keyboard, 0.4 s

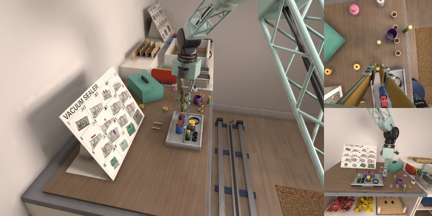R 124 600 965, 0 100 0, 89 0 -45, 13. Base. Camera 674, 1 55 84, 100 -2 0

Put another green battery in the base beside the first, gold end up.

> r77 s3 x3
